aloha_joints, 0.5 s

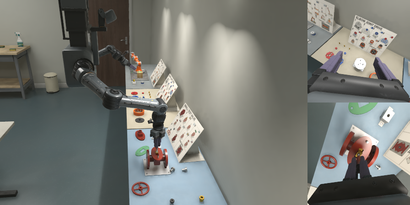R joints 67 58 -81 74 -77 -8 155, 500 -459 980, 0 0 -100, 77 64 0, 12. L joints -44 55 63 133 -68 -34 -72, 393 546 1209, 72 26 -64, 34 -94 0, 94. Torso joints 568. Base. Camera 283 -1692 1856, 13 90 -42, 99 -13 3
[-0.763, 0.957, 1.091, 2.324, -1.190, -0.587, -1.262, 1.00, 1.173, 1.014, -1.414, 1.297, -1.338, -0.148, 2.701, 0.13, 0.568, 0.000, 0.000, 0.000]

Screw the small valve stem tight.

[-0.763, 0.957, 1.090, 2.324, -1.189, -0.588, -1.262, 1.00, 1.179, 1.015, -1.424, 1.298, -1.334, -0.143, 2.593, 0.29, 0.568, 0.000, 0.000, 0.000]
